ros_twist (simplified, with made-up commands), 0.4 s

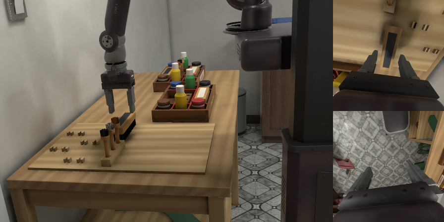R 311 -159 354, 0 0 -100, 0 100 0, 94. L 143 579 93, 0 -1 -100, 11 99 -1, 59. Base. Camera -994 297 480, 94 11 -33, 9 -99 -8

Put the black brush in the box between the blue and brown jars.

right_twist: {linear: {x: 0.000, y: 0.001, z: 0.000}, angular: {x: 0.00, y: 0.00, z: 0.00}}
right_gripper: {position: 0.094}
left_twist: {linear: {x: 0.001, y: 0.000, z: -0.071}, angular: {x: 0.01, y: -0.01, z: -0.02}}
left_gripper: {position: 0.059}
cmd_vel: {linear: {x: 0.000, y: 0.000}, angular: {z: 0.000}}
